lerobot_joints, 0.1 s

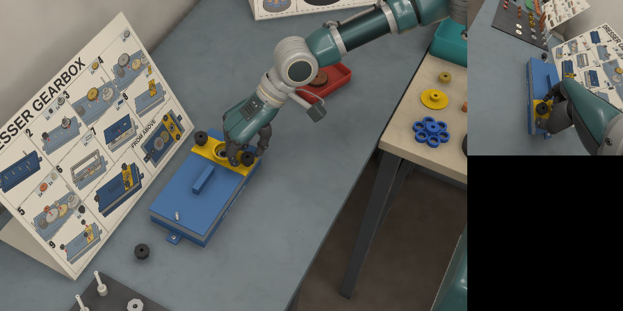R joints 102 60 -121 106 106 -34 -26, 514 -169 77, 0 -1 -100, 51 86 -1, 23, tips 15 21 124, 15 73 125, 6 43 74, -10 40 66, -21 40 59. Torso joints 714. Base. Camera 171 486 1043, 30 -53 -79, -87 -50 0
{"j1.pos": 102.1, "j2.pos": 60.1, "j3.pos": -121.5, "j4.pos": 105.6, "j5.pos": 106.1, "j6.pos": -33.8, "j7.pos": -26.2, "grip.pos": 24, "thumb_x.pos": 14.9, "thumb_y.pos": 20.5, "thumb_z.pos": 124.4, "index_x.pos": 15.4, "index_y.pos": 72.9, "index_z.pos": 125.0, "middle_x.pos": 6.2, "middle_y.pos": 43.4, "middle_z.pos": 73.7, "ring_x.pos": -9.8, "ring_y.pos": 40.4, "ring_z.pos": 65.9, "little_x.pos": -21.1, "little_y.pos": 39.6, "little_z.pos": 59.2, "t1.pos": 713.9, "forward.pos": 0.0, "left.pos": 0.0, "turn_left.pos": 0.0}

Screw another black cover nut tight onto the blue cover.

{"j1.pos": 95.2, "j2.pos": 58.1, "j3.pos": -112.4, "j4.pos": 97.8, "j5.pos": 121.0, "j6.pos": -45.9, "j7.pos": -55.4, "grip.pos": 24, "thumb_x.pos": 15.0, "thumb_y.pos": 20.4, "thumb_z.pos": 124.4, "index_x.pos": 15.7, "index_y.pos": 73.4, "index_z.pos": 124.9, "middle_x.pos": 6.6, "middle_y.pos": 43.2, "middle_z.pos": 74.0, "ring_x.pos": -9.9, "ring_y.pos": 40.2, "ring_z.pos": 65.3, "little_x.pos": -20.8, "little_y.pos": 39.6, "little_z.pos": 59.1, "t1.pos": 713.9, "forward.pos": 0.0, "left.pos": -0.1, "turn_left.pos": 0.0}
